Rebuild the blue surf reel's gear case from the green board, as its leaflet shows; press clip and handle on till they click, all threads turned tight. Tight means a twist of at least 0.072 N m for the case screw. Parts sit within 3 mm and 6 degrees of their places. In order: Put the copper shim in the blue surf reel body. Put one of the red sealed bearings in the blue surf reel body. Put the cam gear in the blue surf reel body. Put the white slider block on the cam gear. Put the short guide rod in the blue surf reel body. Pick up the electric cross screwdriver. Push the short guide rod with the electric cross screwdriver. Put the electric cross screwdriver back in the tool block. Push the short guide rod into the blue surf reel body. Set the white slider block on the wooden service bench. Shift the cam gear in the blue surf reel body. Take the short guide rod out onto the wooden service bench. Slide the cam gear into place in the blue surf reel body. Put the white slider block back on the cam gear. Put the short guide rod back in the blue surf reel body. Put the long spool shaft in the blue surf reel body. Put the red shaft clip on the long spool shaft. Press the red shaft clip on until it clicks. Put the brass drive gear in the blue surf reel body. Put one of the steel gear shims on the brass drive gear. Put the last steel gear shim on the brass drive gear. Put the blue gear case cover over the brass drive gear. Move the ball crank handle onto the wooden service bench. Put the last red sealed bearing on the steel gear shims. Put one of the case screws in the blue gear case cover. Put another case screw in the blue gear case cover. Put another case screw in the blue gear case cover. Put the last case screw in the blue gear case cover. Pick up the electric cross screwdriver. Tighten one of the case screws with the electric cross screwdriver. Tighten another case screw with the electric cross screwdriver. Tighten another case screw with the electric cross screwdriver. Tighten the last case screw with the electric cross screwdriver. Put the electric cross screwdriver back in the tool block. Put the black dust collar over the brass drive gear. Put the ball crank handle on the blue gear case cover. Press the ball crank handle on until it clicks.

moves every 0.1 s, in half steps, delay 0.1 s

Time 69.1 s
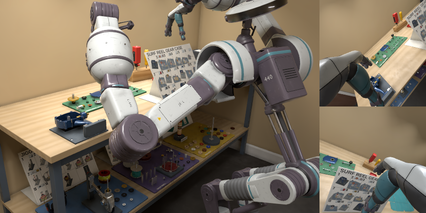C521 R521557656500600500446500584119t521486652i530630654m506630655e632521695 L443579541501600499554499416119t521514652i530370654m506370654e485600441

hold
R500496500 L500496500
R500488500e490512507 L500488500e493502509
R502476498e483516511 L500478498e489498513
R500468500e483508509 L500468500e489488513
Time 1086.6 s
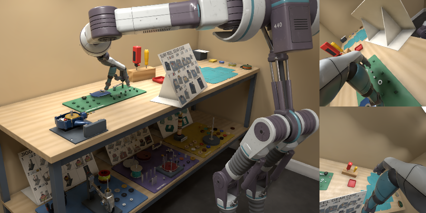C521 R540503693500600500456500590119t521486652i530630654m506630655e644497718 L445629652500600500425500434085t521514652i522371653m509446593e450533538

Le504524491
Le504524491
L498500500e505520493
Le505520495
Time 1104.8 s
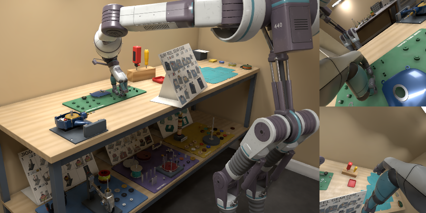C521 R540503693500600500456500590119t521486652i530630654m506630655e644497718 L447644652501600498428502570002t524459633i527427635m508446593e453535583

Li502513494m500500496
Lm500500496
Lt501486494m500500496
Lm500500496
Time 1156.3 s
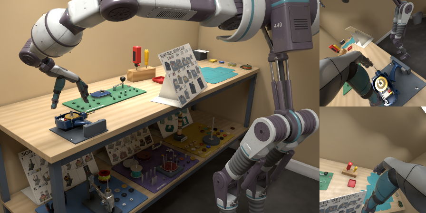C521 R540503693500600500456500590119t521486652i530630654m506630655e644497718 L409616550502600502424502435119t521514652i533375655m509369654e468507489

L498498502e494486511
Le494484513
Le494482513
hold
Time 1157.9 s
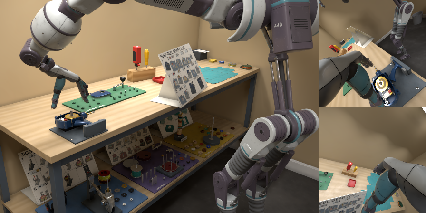C521 R540503693500600500456500590119t521486652i530630654m506630655e644497718 L409616550502600502424502435119t521514652i533375655m509369654e464494500

Le496494511
L500500500
hold
hold
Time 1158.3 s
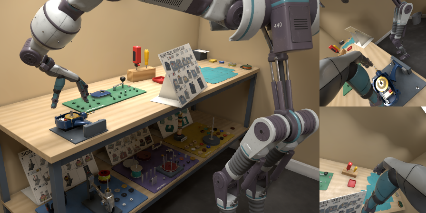C521 R540503693500600500456500590119t521486652i530630654m506630655e644497718 L409616550502600502424502435119t521514652i533375655m509369654e463492503

hold
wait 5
L506500501500498500500t500496501i501497499m500501500
L533498500500494500500t500491501i501501499m500505500
L565494498500488500500t500489501i501504499m500508500
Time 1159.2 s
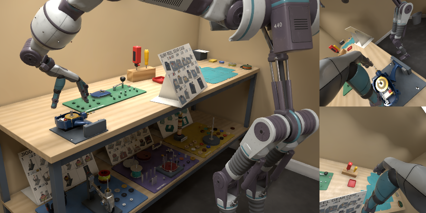C521 R540503693500600500456500590119t521486652i530630654m506630655e644497718 L409616550502600502424502435119t521513652i533375655m509369654e463492503

L591488505500482500500t500488500i500507499m500510500
L603488517500476500500t500494500i500506498m500511500
L602490531502472500500t500494500i500502499m500506500
L596494545502468500500i500503500m500506500
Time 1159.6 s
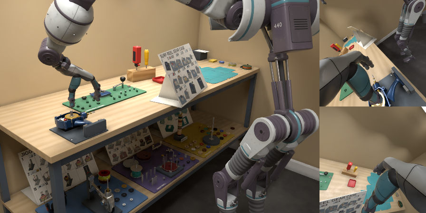C521 R540503693500600500456500590119t521486652i530630654m506630655e644497718 L426614552501600501433501426098t522500653i534383655m509380654e470477500

L587496559502464500500t500496500m500501500
L578498568502462498500t500494501i500504501m500503501
L565498575502464498500t499500500i500502500m500502500
L553500573502466500500t500502500m500502500
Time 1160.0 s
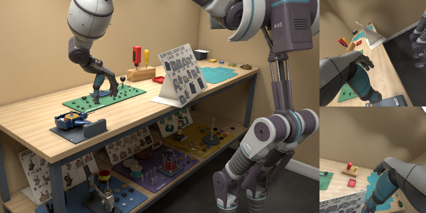C521 R540503693500600500456500590119t521486652i530630654m506630655e644497718 L445613564501600501455501411090t522495653i534386655m509385654e476467498

L538500562502470500500t500503500
L526500552502476500500
L519502547502480500500
L518504550502480502500
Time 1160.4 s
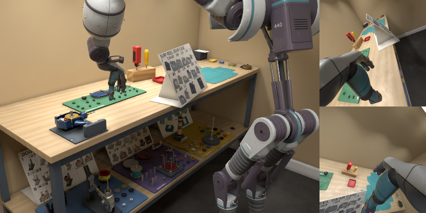C521 R540503693500600500456500590119t521486652i530630654m506630655e644497718 L455613577501600501476501403090t521497653i534387655m509387654e476466499

L518504564502474502500
L519504578500468500500
L515506589500464500500
L510508594502462502500
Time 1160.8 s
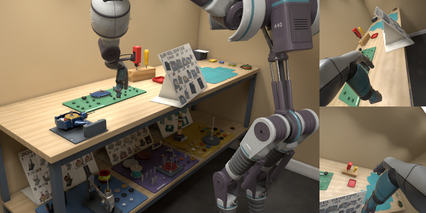C521 R540503692500600500456500590119t521486652i530630654m506630655e644497718 L459614593501600500499500400090t521497653i534387655m509387654e472470503

L502510593502462502500
L495510589500464502500
L487512590500464502500e460556538
L478514596502462502500e459576532
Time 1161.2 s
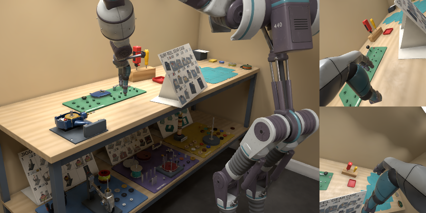C521 R540503693500600500456500590119t521486652i530630654m506630655e644497718 L459616610500600500523500403090t521497653i534387655m509387654e466477508

L467516596502462502500
L462516587502464502500
L463514564502472502500
L468512543502480502500
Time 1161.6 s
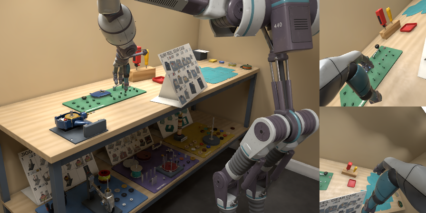C521 R540503693500600500456500590119t521486652i530630654m506630655e644497718 L453620629500600500549500413090t521497653i534387655m509387654e458495514

L470508534502484502500
L471508530502486502500
L471510530500486502500e517656472
L456514535500482502500e522664490
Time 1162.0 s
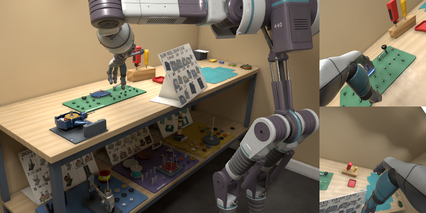C521 R540503693500600500456500590119t521486652i530630654m506630655e644497718 L447622637501600500560500420090t521497653i534387655m509387654e457521509

L441518544500480502500
L433526543500478502500
L416526541500478502500e519616547
L412526531500480502500
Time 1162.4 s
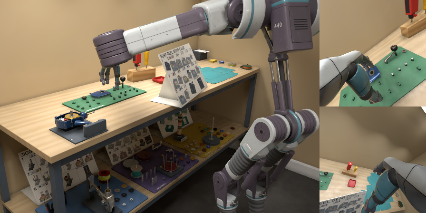C521 R540503692500600500456500590119t521486652i530630654m506630655e644497718 L436625645501600500571500429090t521497653i534387655m509387654e461553512

L434520519500486502500
L461510508501492504500
L480504500
hold
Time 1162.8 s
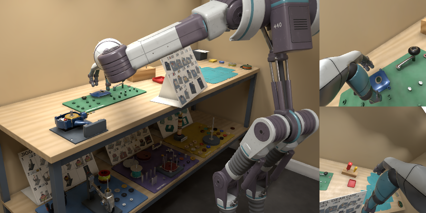C521 R540503693500600500456500590119t521486652i530630654m506630655e644497718 L421630650501600500578499437090t522497653i534387655m509387654e464566520

hold
hold
hold
L503524506
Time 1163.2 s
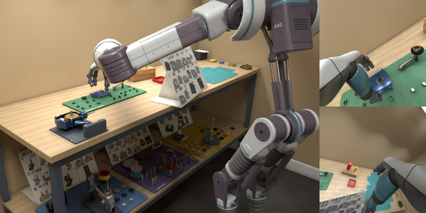C521 R540503693500600500456500590119t521486652i530630654m506630655e644497718 L421630650500600500578500438090t522497653i534387655m509387654e464566520

L508546509
L507546507
L501528504500500500500
L500516500
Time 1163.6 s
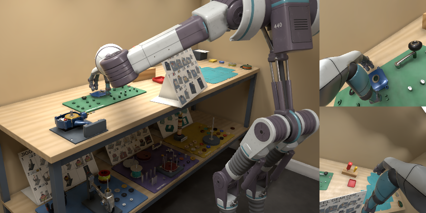C521 R540503693500600500456500590119t521486652i530630654m506630655e644497718 L422637651500600500578500437090t522497653i534387655m509387654e465571521

L500508500
L500502500
hold
Lt500499500i500502500m500502500
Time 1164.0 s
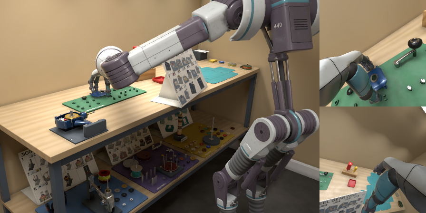C521 R540503693500600500456500590119t521486652i530630654m506630655e644497718 L422639652500600500578500437089t522497653i534387655m509387654e466572522

Lt500496500i500505500m500505500
Li500505500m500505500
Lt500496500i500505500m500505500
Lt500496500i500505500m500505500
Lt500496500i500505500m500505500
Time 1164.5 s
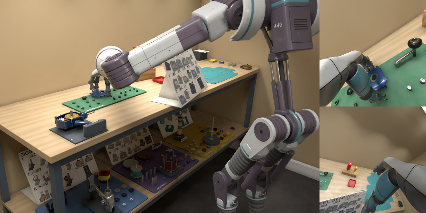C521 R540503693500600500456500590119t521486652i530630654m506630655e644497718 L422639652500600500578500437082t522494653i534392655m509392654e466572522

Lt500496500i500505500m500505500
Lt500496500i500505500m500505500
Lt500501500i500499500m500501500
Lt500495500i500502500m500501500
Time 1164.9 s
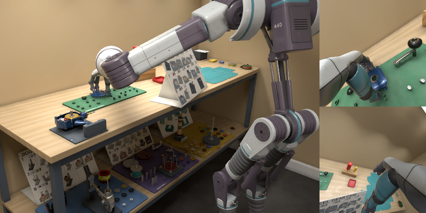C521 R540503693500600500456500590119t521486652i530630654m506630655e644497718 L422639652500600500578500437075t522493653i534397655m509397654e466572522

Lt500489500i500504500m500503500
Lt500484500i499507500m500506499
hold
L500496500t501485500i499508500m500508499
L500488500t501485499
L500478500
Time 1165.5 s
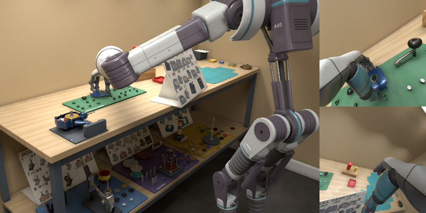C521 R540503693500600500456500590119t521486652i530630654m506630655e644497718 L422638652500600500578500437073t521491653i533397655m509398654e466572522

L500472500
L500466500
L500464500
L500476500
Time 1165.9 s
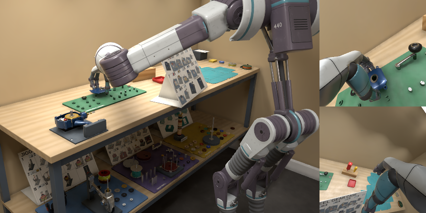C521 R540503693500600500456500590119t521486652i530630654m506630655e644497718 L422632651500600500578500437073t521491653i533397655m509398654e464568521

L500490500
hold
hold
hold
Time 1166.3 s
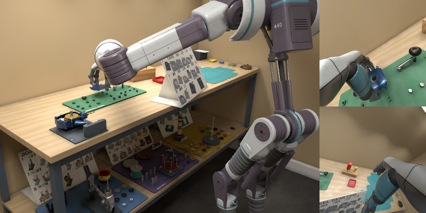C521 R540503693500600500456500590119t521486652i530630654m506630655e644497718 L422630651500600500578500437073t521491653i533397655m509398654e464568521

L473482499
L444466494
L427456481
L426458465
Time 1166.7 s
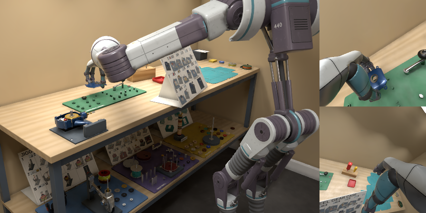C521 R540503693500600500456500590119t521486652i530630654m506630655e644497718 L414625651500600500578500437073t521491653i533398655m509398654e463566521

L427454447
L432460432e487416456
L446468431e489408455
L462476438e492406459
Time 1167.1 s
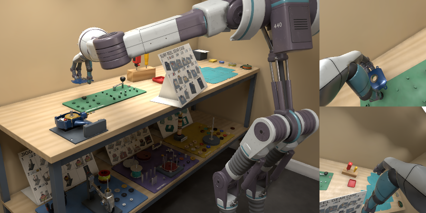C521 R540503693500600500456500590119t521486652i530630654m506630655e644497718 L399617638500600500578500437073t521491653i533398655m509398654e460552515

L471484442e492396467
L474486452e487366484
L482488461e486340511
L487490464e490350524
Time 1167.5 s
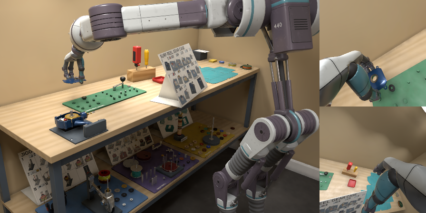C521 R540503693500600500456500590119t521486652i530630654m506630655e644497718 L393613627500600500578500437073t521491653i533398655m509398654e458528509

L489490461e499388518
L485490454e505412513
L479490433
L477490411
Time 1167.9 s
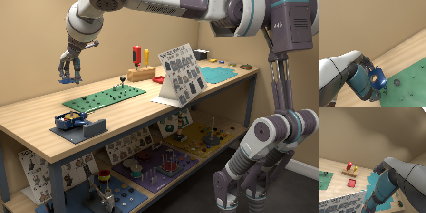C521 R540503693500600500456500590119t521486652i530630654m506630655e644497718 L390612617500600500578500438073t521491653i533398655m509398654e457502513

L480488398
L487490392
L494494393
L498498394
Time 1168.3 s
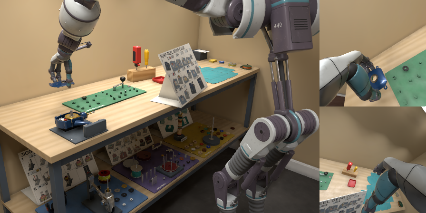C521 R540503693500600500456500590119t521486652i530630654m506630655e644497718 L386610595500600500578500438073t521491653i533398655m509398654e462482513

L504504395
L511506396
L521510398e521472482
L528514403e524490455
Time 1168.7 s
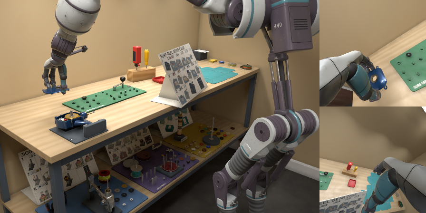C521 R540503693500600500456500590119t521486652i530630654m506630655e644497718 L387610572500600500578500438073t521491653i533398655m509398654e466469515

L542520410e521486470
L549522417e512468510
L562528433e505468527
L568530452498500500500e503476524
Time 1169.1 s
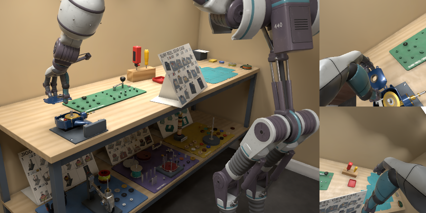C521 R540503692500600500456499590119t521486652i530630654m506630655e644497718 L397614553500600501578501438073t521491653i533398655m509398654e471466509

L554524473
L532514488
L517508495
L508504498
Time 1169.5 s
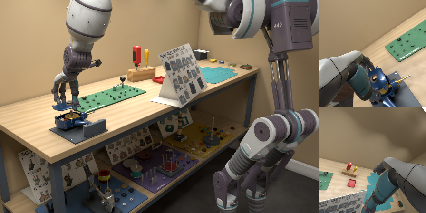C521 R540503693500600500456500590119t521486652i530630654m506630655e644497718 L407618548499600500578501438073t521491653i533398655m509398655e471462513

hold
hold
hold
hold
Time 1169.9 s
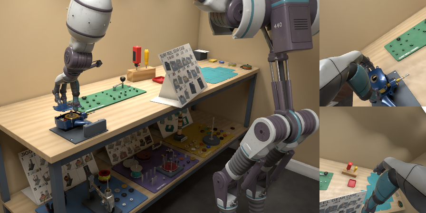C521 R540503693500600500456500590119t521486652i530630654m506630655e644497718 L407619548500600500578500438073t521491653i533398655m509398655e471462513

hold
L507512495500498500500
L511522492
L509524494
L502518500
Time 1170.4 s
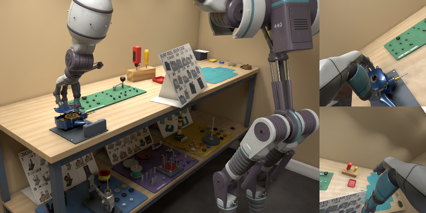C521 R540503693500600500456500590119t521486652i530630654m506630655e644497718 L409621547500600500579500439073t521491653i533398655m509398655e470463514

L500520500
L500524500
L502526500
L500520500
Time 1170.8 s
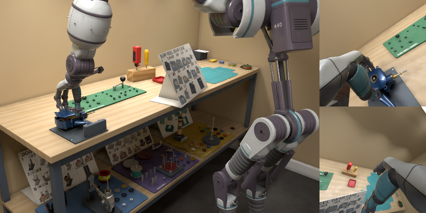C521 R540503693500600500456500590119t521486652i530630654m506630655e644497718 L409626547500600500579500439073t521491653i533398655m509398655e468467514

L500512500
hold
hold
hold
